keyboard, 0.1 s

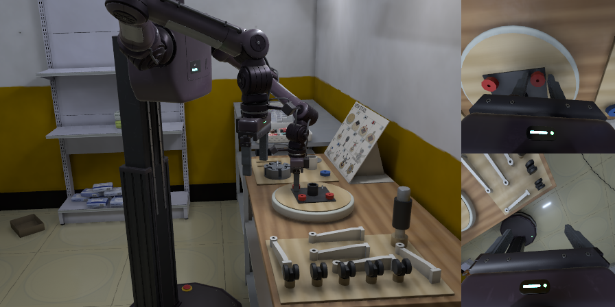R 52 356 1042, 0 100 0, -39 0 -92, 110. L 230 629 1558, 0 100 0, 14 0 99, 40. Base. Camera 693, -1 30 95, 100 3 0

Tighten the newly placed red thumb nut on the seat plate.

L> x40
